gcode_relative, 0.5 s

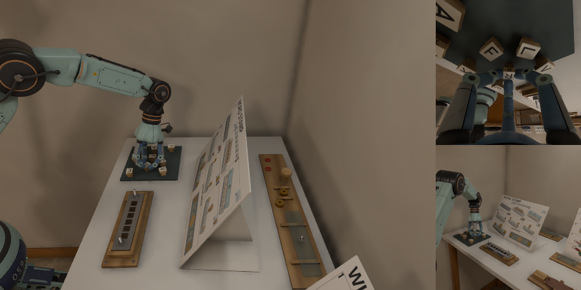R 432 181 39, -24 -24 -94, 28 -94 17, 15, tips 0 -18 147, 14 11 146, -10 6 144. Base. Camera 547 -558 618, 14 81 -58, 99 -17 1

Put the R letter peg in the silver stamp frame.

G91 G1 X-1.6 Y-15.4 Z48.3 A2.9 B-0.4 C9.5 S0.2
M100 (index) 0.0 -1.3 -0.1
